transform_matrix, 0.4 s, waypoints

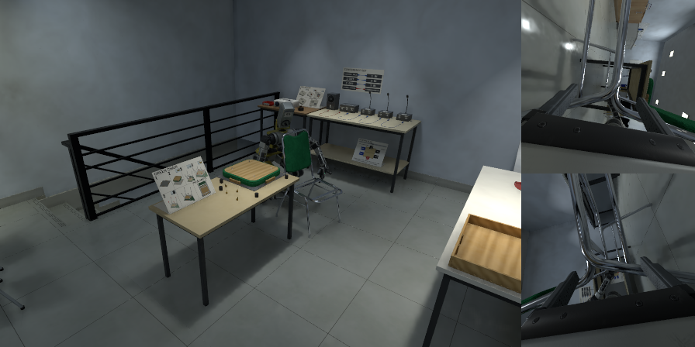R 359 -254 334, 47 88 0, 0 0 -100, 110. L 380 230 365, 41 -90 -16, -8 -21 97, 104. Base. Camera 2384 -2100 1720, -72 56 -40, 61 79 0
right matrix: 0.882 -0.004 0.471 0.359 -0.471 -0.001 0.882 -0.254 -0.004 -1.000 -0.003 0.334; gripper: 0.110
left matrix: 0.908 -0.079 0.410 0.380 0.387 -0.208 -0.898 0.230 0.157 0.975 -0.159 0.365; gripper: 0.104
base: 0.000 0.000 0.000

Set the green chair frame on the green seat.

right matrix: 0.882 -0.004 0.471 0.359 -0.471 0.000 0.882 -0.254 -0.004 -1.000 -0.002 0.334
left matrix: 0.978 -0.003 0.209 0.376 0.209 -0.003 -0.978 0.221 0.004 1.000 -0.002 0.334; gripper: 0.110
